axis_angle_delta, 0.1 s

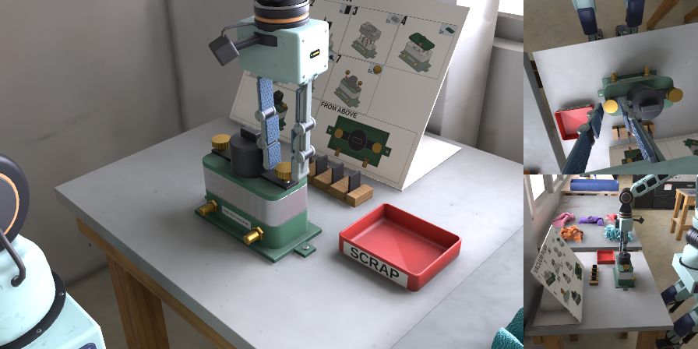R 410 -65 140, 0 0 -100, -10 99 0, 35. Camera -55 -538 513, 57 64 -51, 73 -68 -5

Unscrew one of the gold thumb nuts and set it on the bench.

position: 0.0 0.0 0.0; rotation: 0.00 0.00 1.00 19.5; gripper: 2.2
